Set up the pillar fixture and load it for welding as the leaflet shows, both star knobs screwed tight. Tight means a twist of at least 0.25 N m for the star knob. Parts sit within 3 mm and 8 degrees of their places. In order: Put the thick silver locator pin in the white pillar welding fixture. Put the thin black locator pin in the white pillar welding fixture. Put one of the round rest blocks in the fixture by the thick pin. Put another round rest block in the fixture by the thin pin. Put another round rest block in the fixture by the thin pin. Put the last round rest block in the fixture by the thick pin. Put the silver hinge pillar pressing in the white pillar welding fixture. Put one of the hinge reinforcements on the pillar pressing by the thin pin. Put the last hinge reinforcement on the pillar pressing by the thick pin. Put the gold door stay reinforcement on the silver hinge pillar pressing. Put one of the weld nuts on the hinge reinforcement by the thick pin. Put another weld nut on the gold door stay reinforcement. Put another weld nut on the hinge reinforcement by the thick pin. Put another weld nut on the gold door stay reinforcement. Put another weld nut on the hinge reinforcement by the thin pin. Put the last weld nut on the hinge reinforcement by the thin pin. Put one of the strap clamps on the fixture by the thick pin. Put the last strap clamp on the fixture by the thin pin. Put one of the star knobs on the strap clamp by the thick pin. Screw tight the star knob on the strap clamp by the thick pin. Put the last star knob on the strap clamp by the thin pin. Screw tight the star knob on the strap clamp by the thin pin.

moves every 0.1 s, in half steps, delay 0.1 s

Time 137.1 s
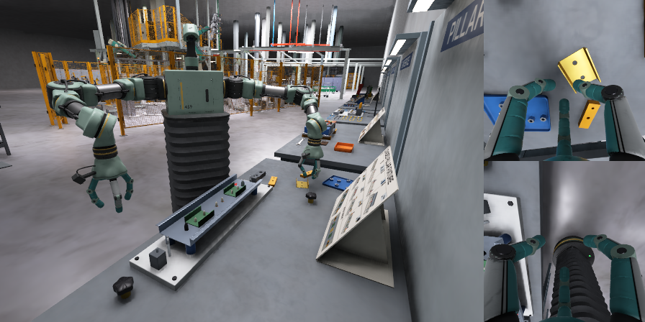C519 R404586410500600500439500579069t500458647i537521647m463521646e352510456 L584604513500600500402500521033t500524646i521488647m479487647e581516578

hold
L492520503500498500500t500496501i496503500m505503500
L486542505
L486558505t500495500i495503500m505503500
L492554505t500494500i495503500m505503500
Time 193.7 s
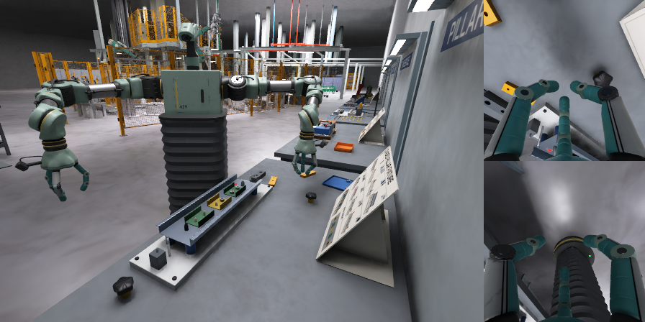C519 R355586428500600500470500595069t500458647i537521647m463521646e322510489 L576593498499600500579501439022t500519646i516491647m483491647e586502560

L659514567500470498500e497484538
L657514567498470498500
L657514567498472500500
L657518567500472500500
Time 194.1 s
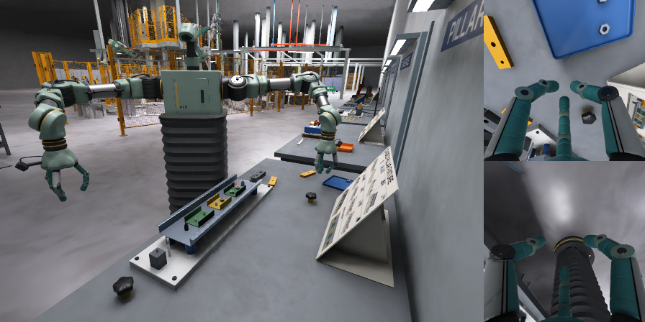C519 R355585428500600500470500595069t500458647i537521647m463521646e322510489 L603596509499600500588500453022t500519646i516491647m483491647e585499566

L655520565500472498500
L644524560500474498500
L626526552500476498500
L595528540500484498500
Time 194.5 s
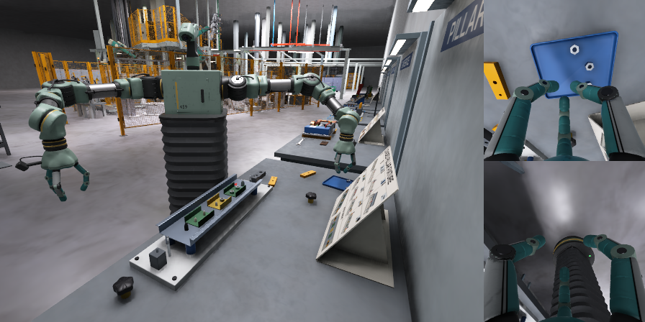C519 R355586428500600500470500595069t500458647i537521647m463521646e322510489 L627601519499600500594501467022t500519646i516491647m483491647e586503562

L564524527500488498500
L533520517
L515514509
L504508504
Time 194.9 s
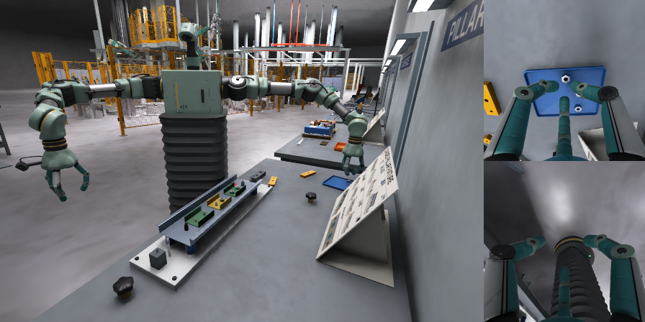C519 R355586428500600500470500595069t500458647i537521647m463521646e322510489 L635605522499600500596501472022t500519646i516491647m483491647e586508556

hold
hold
hold
hold
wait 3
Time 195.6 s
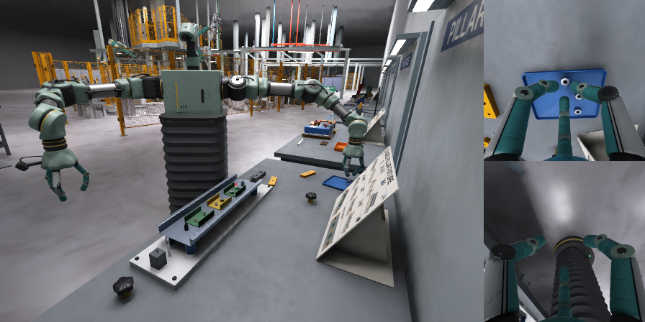C519 R355586428500600500470500595069t500458647i537521647m463521646e322510489 L636606522500600500596500472022t500519646i516491647m483491647e586509556

hold
L494496502
hold
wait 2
L498514500500492498500
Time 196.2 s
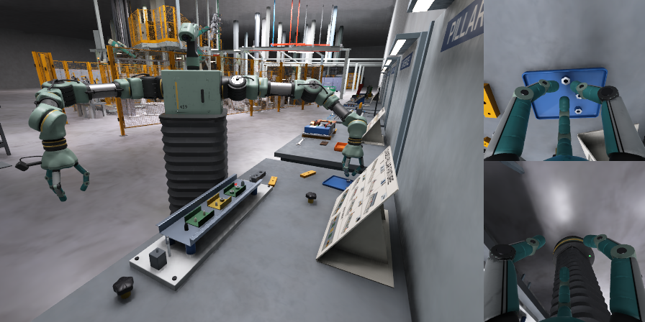C519 R355586428500600500470500595069t500458647i537521647m463521646e322510489 L635606522500600500596500472022t500519646i516491647m483491647e586509556

L498530498500486498500
L498540498
L498536498498492500500
L498528500
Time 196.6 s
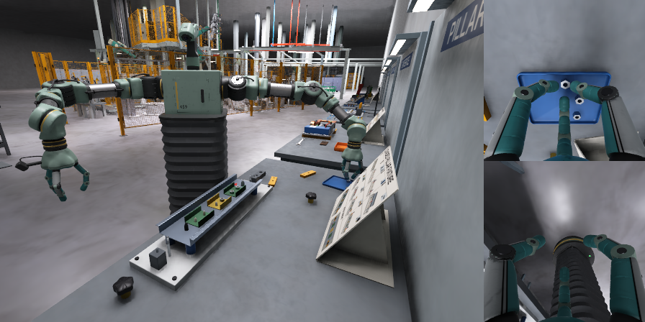C519 R355586428500600500470500595069t500458647i537521647m463521646e322510489 L635612522500600500598500478022t500519646i516491647m483491647e586512553

L498524502
L498516504
hold
hold
